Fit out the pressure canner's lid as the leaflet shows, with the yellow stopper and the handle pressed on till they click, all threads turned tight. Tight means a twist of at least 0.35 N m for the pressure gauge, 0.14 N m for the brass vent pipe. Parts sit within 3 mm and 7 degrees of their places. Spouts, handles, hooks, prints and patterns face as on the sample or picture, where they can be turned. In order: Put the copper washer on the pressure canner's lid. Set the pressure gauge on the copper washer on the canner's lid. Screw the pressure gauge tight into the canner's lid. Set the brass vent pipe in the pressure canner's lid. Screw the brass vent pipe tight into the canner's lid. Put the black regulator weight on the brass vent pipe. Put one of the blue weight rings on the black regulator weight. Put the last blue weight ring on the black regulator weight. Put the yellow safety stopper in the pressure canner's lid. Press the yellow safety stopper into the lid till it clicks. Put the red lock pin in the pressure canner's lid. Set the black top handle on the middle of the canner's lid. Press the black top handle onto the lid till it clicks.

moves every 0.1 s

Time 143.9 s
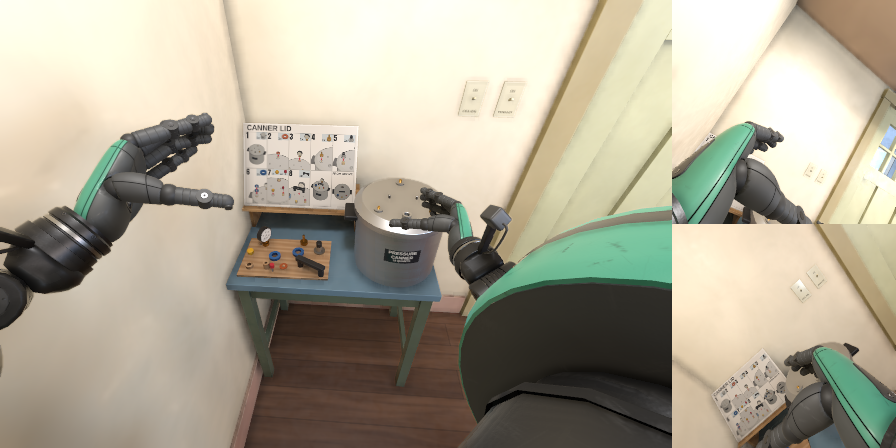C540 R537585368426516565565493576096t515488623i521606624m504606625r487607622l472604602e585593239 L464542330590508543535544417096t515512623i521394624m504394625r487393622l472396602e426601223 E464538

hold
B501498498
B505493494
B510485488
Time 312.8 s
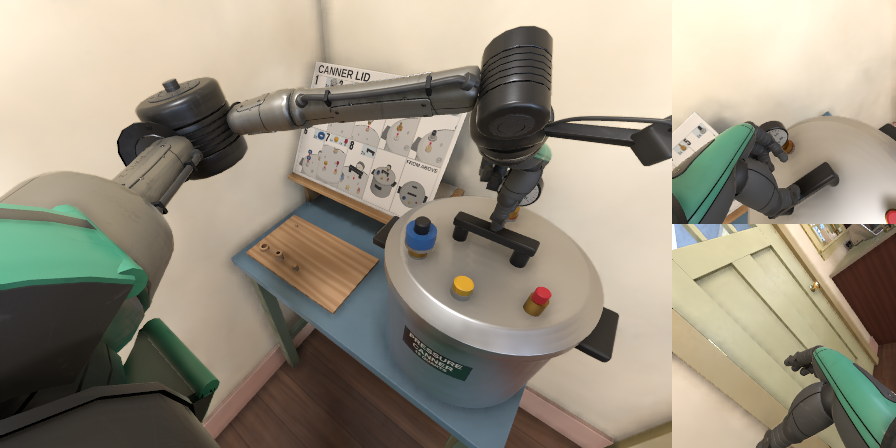C544 R637582221542516589591493458096t515488623i521606624m504606625r487607622l472604602e518594155 L553574327499600499432499426019t515478625i515429626m506457574r490460566l479460559e455538335 E538538

L497486501
L494479501
L484478504t499500499
L475480508e474491499
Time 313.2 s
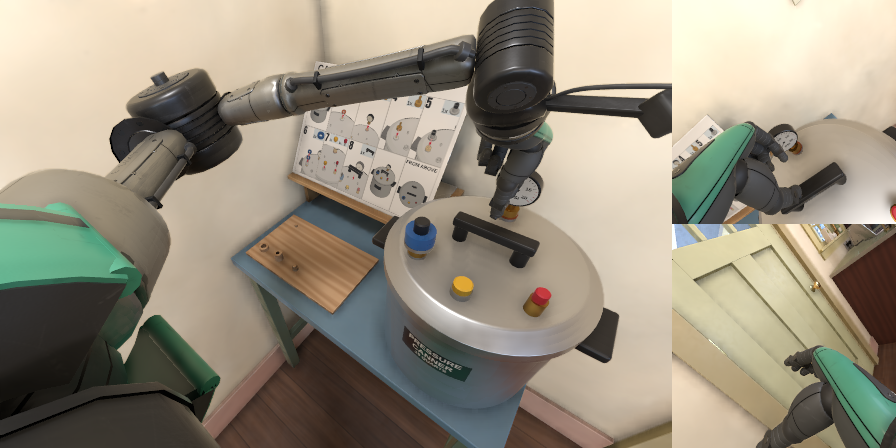C544 R636582221542516589591494458096t515488623i521606624m504606625r487607622l472604602e518594155 L550567328500600500432500426020t516478625i515429626m506457574r490460566l479460559e452536335 E538538

L469483512e468491497
L469486511
L471489510
L475490509
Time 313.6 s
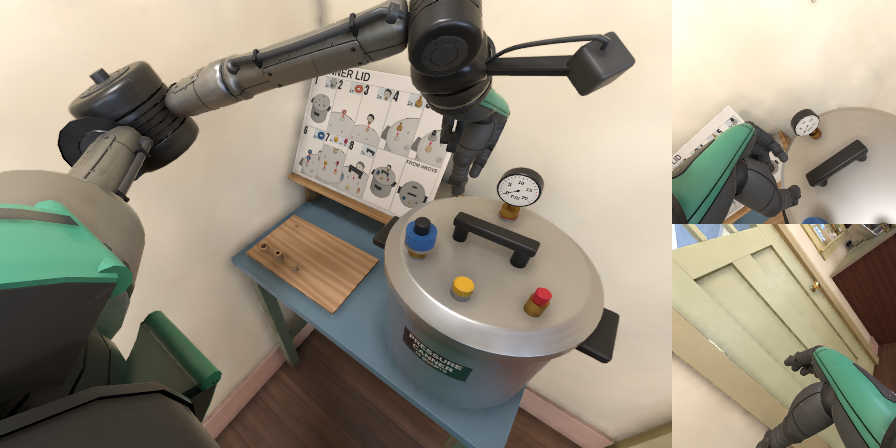C544 R637582221542516589591493458096t515488623i521606624m504606625r487607622l472604602e518594154 L538561333501600500432501426020t515478624i515429626m506457574r490460566l479460559e439533333 E538538

L480490507
L485490505
L491493503
hold
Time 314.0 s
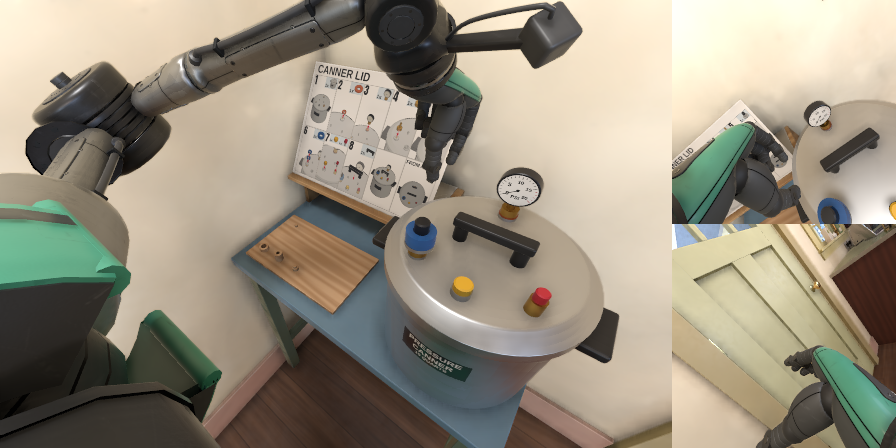C544 R637582221542516589591493458096t515488623i521606624m504606625r487607622l472604602e518594154 L531557335500600500432500426020t515478624i515429626m506457574r490460566l479460559e433533331 E538538

hold
hold
hold
hold
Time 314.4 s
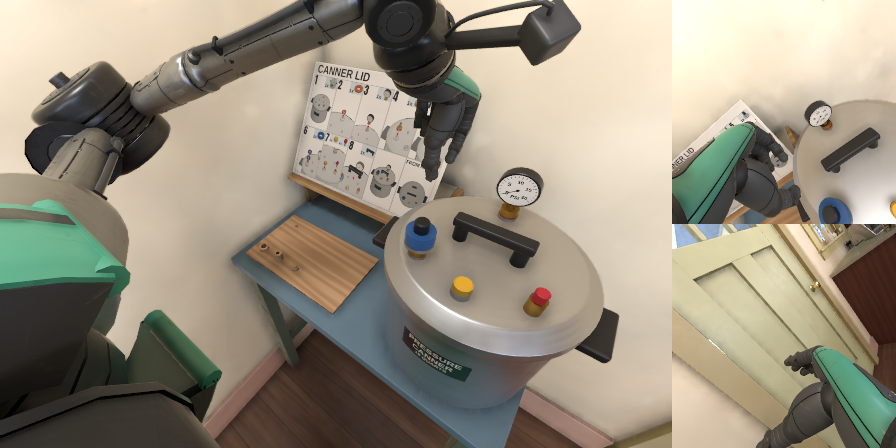C544 R637582221542516589591493458096t515488623i521606624m504606625r487607622l472604602e518594154 L531557335500600500433500426020t515478624i515429626m506457574r490460566l479460559e433533331 E538538

hold
hold
hold
hold
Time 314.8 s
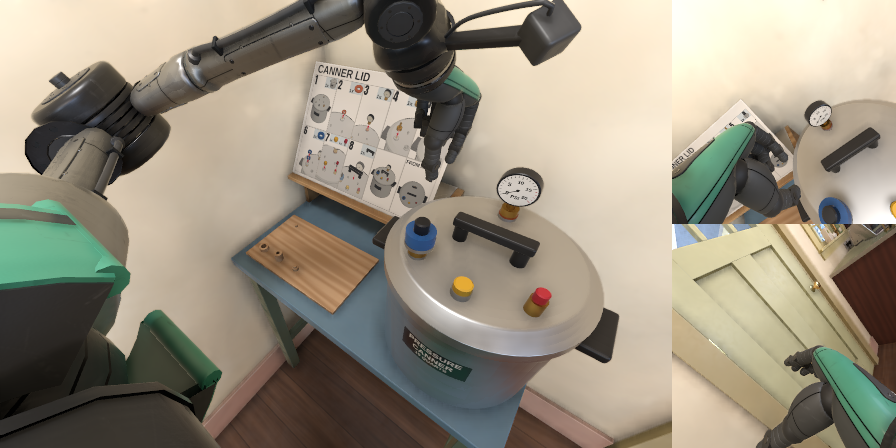C544 R637582221542516589591493458096t515488623i521606624m504606625r487607622l472604602e518594155 L531557335500600500433500426020t515478624i515429626m506457574r490460566l479460559e433533331 E538538

done
